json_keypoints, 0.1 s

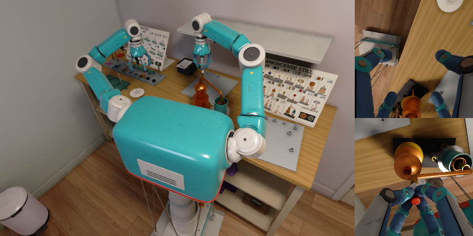R 434 37 1216, 0 -3 -100, -95 -31 1, 6, tips 0 -8 124, 11 0 124, 0 11 124, -8 0 123. L 393 382 1177, 0 0 -100, 57 82 0, 80, tips 0 47 123, 47 0 123, 0 -46 123, -47 0 123. Base. Camera -469 -287 1798, 63 35 -70, 41 -91 -8
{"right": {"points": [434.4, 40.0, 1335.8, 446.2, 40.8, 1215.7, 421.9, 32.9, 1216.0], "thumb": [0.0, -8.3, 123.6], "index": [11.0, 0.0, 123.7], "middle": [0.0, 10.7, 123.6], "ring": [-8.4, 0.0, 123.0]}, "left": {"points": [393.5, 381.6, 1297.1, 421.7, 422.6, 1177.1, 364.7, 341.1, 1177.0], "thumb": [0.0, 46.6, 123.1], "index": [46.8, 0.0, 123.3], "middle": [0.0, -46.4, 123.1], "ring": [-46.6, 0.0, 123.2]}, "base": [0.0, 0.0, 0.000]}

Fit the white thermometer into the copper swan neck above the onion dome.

{"right": {"points": [434.1, 40.4, 1327.7, 443.1, 40.1, 1207.6, 424.1, 33.9, 1207.9], "thumb": [1.0, 4.8, 116.4], "index": [-9.9, 1.0, 110.8], "middle": [4.0, -9.3, 111.7], "ring": [6.6, 1.0, 114.0]}, "left": {"points": [393.9, 381.5, 1297.0, 422.2, 422.7, 1177.0, 364.9, 340.8, 1177.0], "thumb": [0.0, 46.7, 123.1], "index": [47.1, 0.0, 123.3], "middle": [0.0, -46.7, 123.1], "ring": [-46.3, 0.0, 123.2]}}
